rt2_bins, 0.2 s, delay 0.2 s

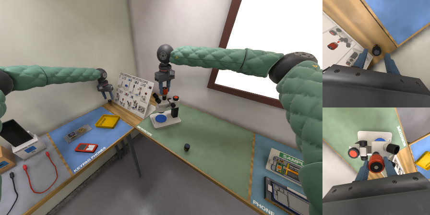R 751 -13 258, 0 0 -100, -57 82 0, 41. L 946 469 78, 0 0 -100, 3 100 0, 49. Base. Head 0 37. Camera 153 4 584, 79 1 -61, 1 -100 0

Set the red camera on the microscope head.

0 128 128 125 128 128 128 173 128 128 128 128 128 128 142 128 128 128 128 128
